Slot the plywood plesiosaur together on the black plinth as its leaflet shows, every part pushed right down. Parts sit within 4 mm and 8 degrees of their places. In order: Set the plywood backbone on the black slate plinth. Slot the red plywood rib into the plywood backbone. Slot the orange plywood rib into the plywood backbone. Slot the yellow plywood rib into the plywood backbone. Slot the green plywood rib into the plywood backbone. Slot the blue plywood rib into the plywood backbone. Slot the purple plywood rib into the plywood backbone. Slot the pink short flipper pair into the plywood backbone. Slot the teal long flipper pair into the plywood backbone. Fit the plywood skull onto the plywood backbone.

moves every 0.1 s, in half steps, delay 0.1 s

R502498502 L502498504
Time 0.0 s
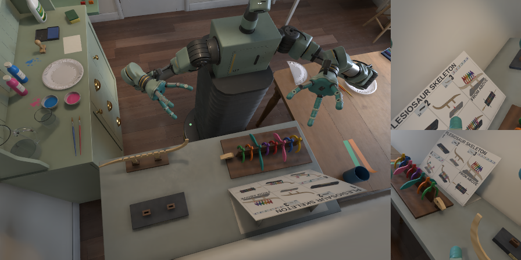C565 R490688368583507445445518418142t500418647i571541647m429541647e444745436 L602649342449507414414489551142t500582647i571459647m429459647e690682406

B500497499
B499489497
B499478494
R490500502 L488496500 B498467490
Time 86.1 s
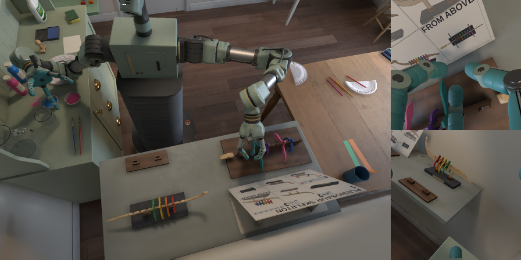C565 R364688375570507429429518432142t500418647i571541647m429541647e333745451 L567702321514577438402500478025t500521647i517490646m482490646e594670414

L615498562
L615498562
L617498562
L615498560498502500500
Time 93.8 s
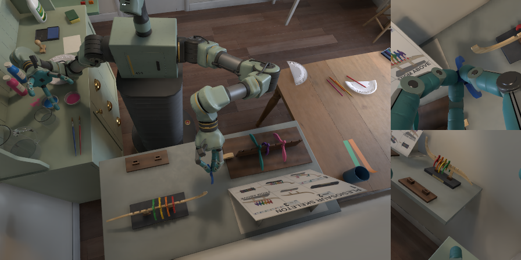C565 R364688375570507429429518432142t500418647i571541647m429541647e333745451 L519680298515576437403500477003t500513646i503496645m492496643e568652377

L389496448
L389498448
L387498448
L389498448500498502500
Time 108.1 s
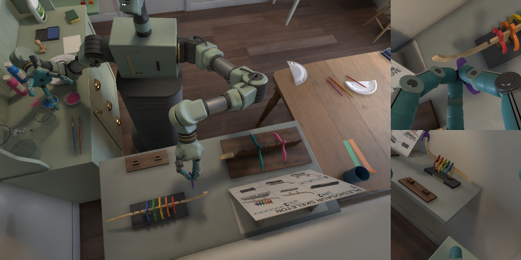C565 R364688375570507429429518432142t500418647i571541647m429541647e333745451 L500692292514578440403500477002t500512646i506496646m495496646e552654363

L389496442
L389498442498498500500
L389498442
L389498444
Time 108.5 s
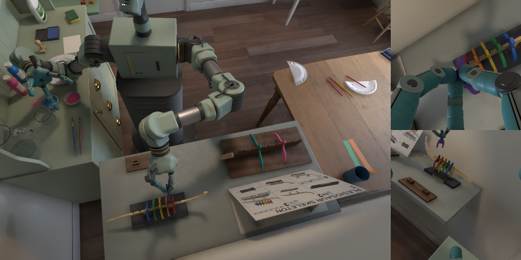C565 R364689375570507429429518432142t500418647i571541647m429541647e333745451 L482692282515578440403500476002t500512646i506496646m495496646e536653356

L391498444500500500500
L397506447
L419530459
L446556473
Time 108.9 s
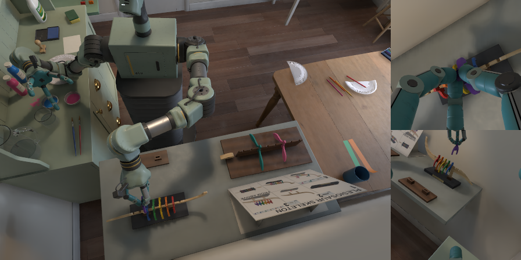C565 R364689375570507429429518432142t500418647i571541647m429541647e333745451 L462693272515579440403501476002t500512646i506496646m495496646e511654350

L476574488
L496578496
L504568502
L504550504e502526494
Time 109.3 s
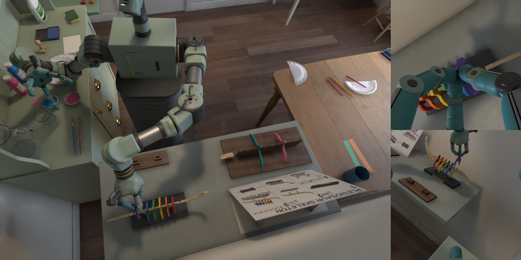C565 R364688375570507429429518432142t500418647i571541647m429541647e333745451 L457706269515579440403500476002t500512646i506496646m495496646e503662348

L502528504e496508498
Le496502500
hold
hold
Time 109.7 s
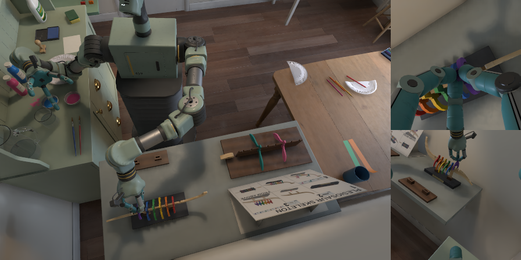C565 R364688375570507429429518432142t500418647i571541647m429541647e333745451 L456711269515578440403500476002t500512646i506496646m495496646e504665347

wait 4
L504496504
hold
hold
hold
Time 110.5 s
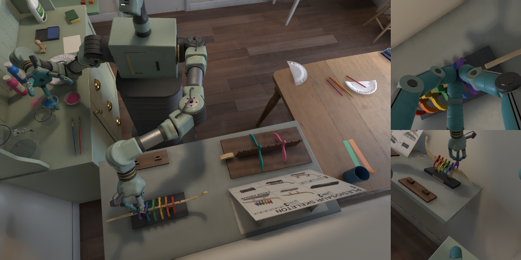C565 R364688375570507429429518432142t500418647i571541647m429541647e333745451 L457711269515578440403500476002t500512646i506496646m495496646e505665347

hold
L502500502500500498500
L502504502498500496500
L502510502498502494500
L502512502
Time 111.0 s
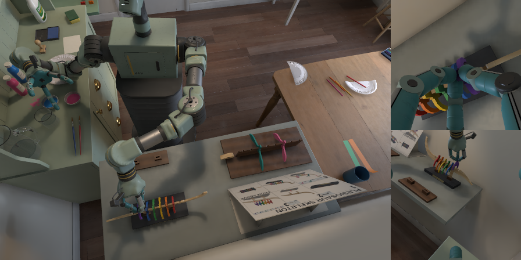C565 R364688375570507429429518432142t500418647i571541647m429541647e333745451 L457712269516578439403502476002t500512646i506496646m495496646e504665347

L502512502
L502510502
L502510502
L502510504
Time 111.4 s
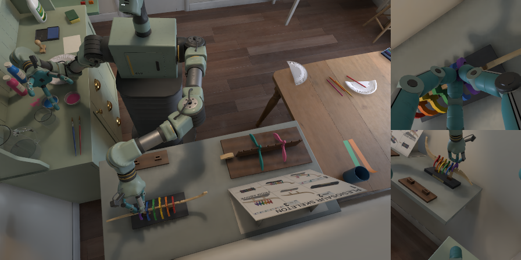C565 R364688375570507429429518432142t500418647i571541647m429541647e333745451 L457715269517578439403503477002t500512646i506496646m495496646e504666347

L504512504
L504510504
L504510502
L502510502
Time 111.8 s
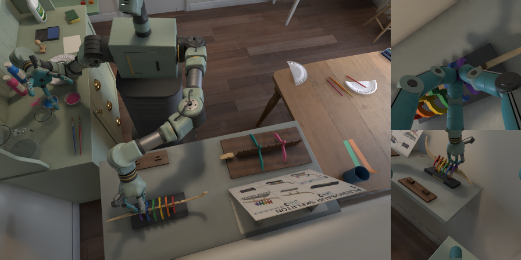C565 R364689375570507429429518432142t500418647i571541647m429541647e333745451 L457717269517577439403503477002t500512646i506496646m495496646e504667347

L502512502
L502512504
L502512504
L502510504
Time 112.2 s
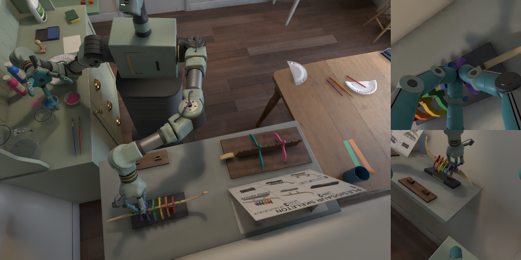C565 R364689375570507429429518432142t500418647i571541647m429541647e333745451 L457720269517578439403503477002t500512646i506496646m495496646e504669347

L502508502
hold
hold
L502496506t500487494i485510490m515509490
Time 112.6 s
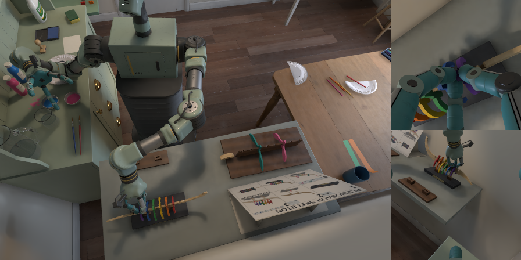C565 R364688375570507429429518432142t500418647i571541647m429541647e333745451 L457721269517577439403503477002t500512646i506496646m495496646e504670346

L502494506t500494497i494504496m506504496
L502492506t500501500i501500500m499500500
Lt500502500i502499500m498499500
Lt500502500i502499500m498499500
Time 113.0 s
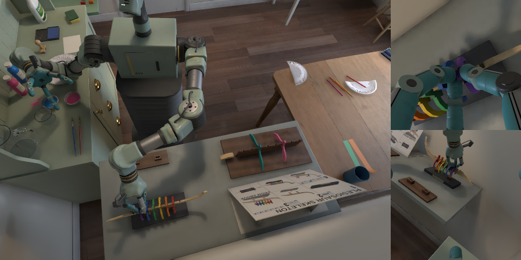C565 R364689375570507429429518432142t500418647i571541647m429541647e333745451 L457721270517578439403503477006t500515647i507494646m493495646e504670347

L502494502t500503499i503498499m497498499
L504482500t500508499i509495500m491495500
L506466500t500506500m491495501
L522446508t500502500i507497501m493497501
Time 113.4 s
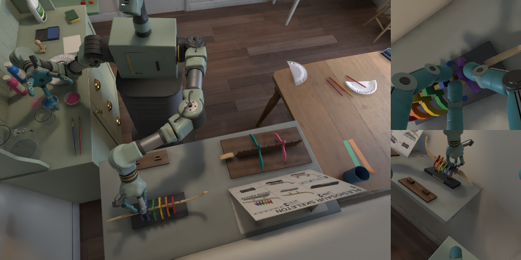C565 R364689375570507429429518432142t500418647i571541647m429541647e333745451 L457718269517577439403503477021t500521646i514491646m486491646e504668347

L542436521
L573448537t500499500m498500500
L597472549
L613492558
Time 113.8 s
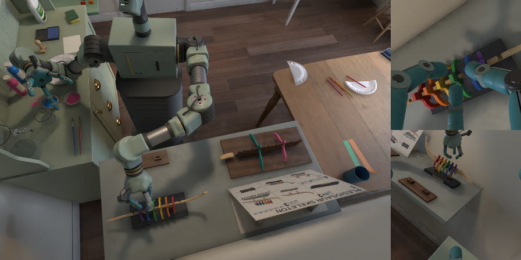C565 R364689375570507429429518432142t500418647i571541647m429541647e333745451 L468710275517577439403503477025t500521646i517490647m483490647e518661349

L615496558e624494530
L615498560502500500500e620500536
L615498558
L615498560
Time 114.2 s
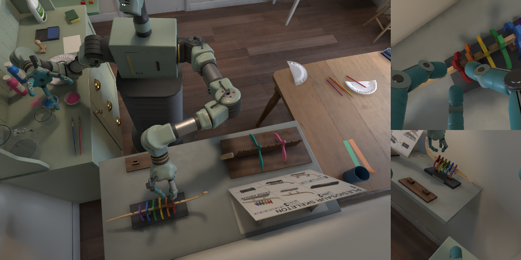C565 R364689375570507429429518432142t500418647i571541647m429541647e333745451 L489709285517577439403503477025t500521646i517490647m482490647e541660355

L615498558502500502500
L615498560
L615498558
L615498558
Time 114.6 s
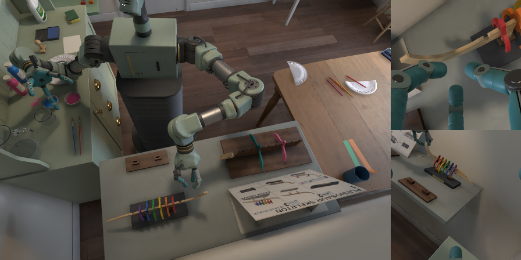C565 R364688375570507429429518432142t500418647i571541647m429541647e333745451 L507709294516578439403502477025t500521646i517490647m482490647e556660364

L613498558
L613498560
L613498560
L615498560500502502500
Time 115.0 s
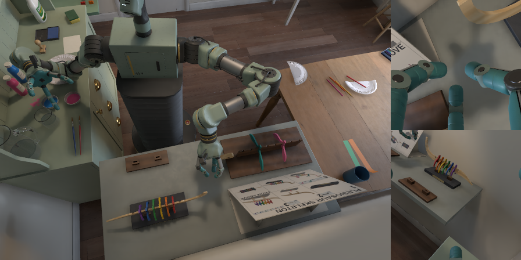C565 R364688375570507429429518432142t500418647i571541647m429541647e333745451 L528709304516578439403502477025t500521646i517490647m482490647e574662379

L615498558
L615498558
L613498558
L613498558
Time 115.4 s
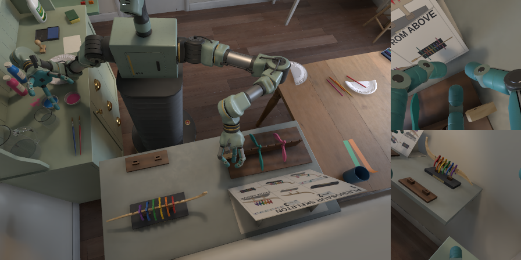C565 R364688375570507429429518432142t500418647i571541647m429541647e333745451 L549710315514578439402501479025t500521646i517490647m482490647e588668399

L611498558502500500500
L613498558
L613498558
L613498560
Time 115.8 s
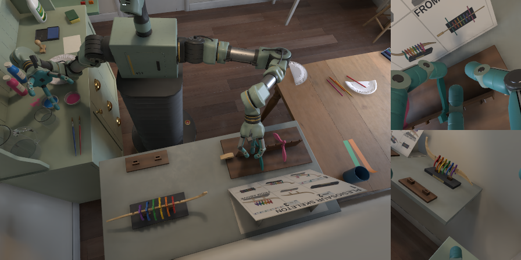C565 R364688375570507429429518432142t500418647i571541647m429541647e333745450 L572710326514579440402501479025t500521646i517490647m482490647e597676423

L611498560500500502500
L611498558
L613498558
L613498558
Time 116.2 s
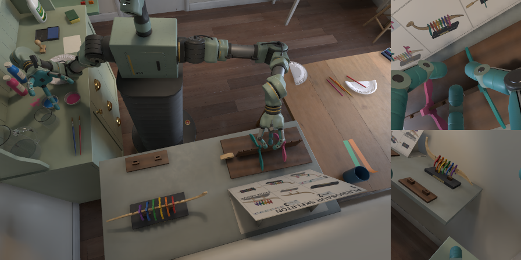C565 R364688375570507429429518432142t500418647i571541647m429541647e333745450 L593710336513579440402500479025t500521646i517490647m482490647e598683438

L607504557
L589522547e495526544
L567542537e493528536
L538550521
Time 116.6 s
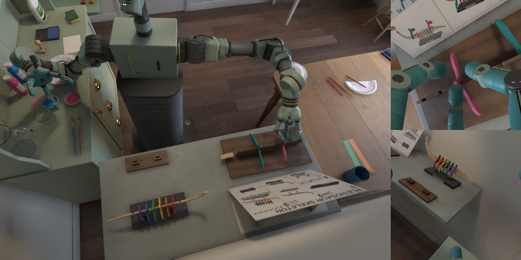C565 R364688375570507429429518432142t500418647i571541647m429541647e333745450 L610714345513579440402500479025t500521646i517490647m482490647e597688448

L516542508500500500500
L502528504
hold
hold
